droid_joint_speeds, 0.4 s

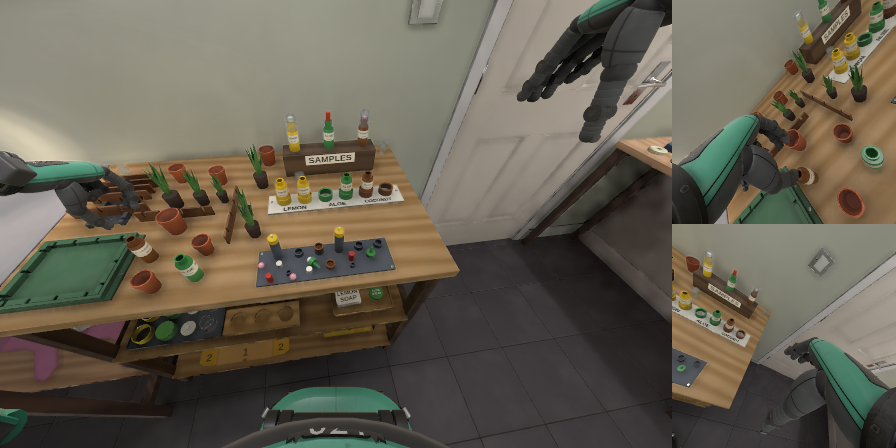R joints 89 70 -41 121 -98 103 -136, 425 -275 349, -1 -1 -100, 100 0 -1, 96, tips 15 -12 123, 21 106 124, 4 106 125, -13 107 122, -28 104 102. L joints 47 109 -46 118 96 -42 7, 435 421 153, 1 0 -100, -99 16 -1, 39, tips 15 -20 124, 24 -74 125, 7 -74 125, -10 -41 66, -21 -39 59. Torso joints 253. Base. Head 0 42. Camera 133 0 463, 66 0 -75, 0 -100 0

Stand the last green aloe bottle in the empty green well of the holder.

[0.00, 0.00, 0.00, 0.00, 0.00, 0.00, 0.00, 0.00, 0.000, 0.000, 0.000, 0.000, 0.000, 0.000, 0.000, 0.000, 0.000, 0.000, 0.000, 0.000, 0.000, 0.000, 0.000, 0.00, 0.00, 0.00, 0.00, 0.00, 0.00, 0.00, 0.59, 0.000, 0.000, 0.000, 0.000, 0.000, 0.000, 0.000, 0.000, 0.000, 0.000, 0.000, 0.000, 0.000, 0.000, 0.000, 0.000, 0.006, -0.044, 0.307, 0.00, 0.00]
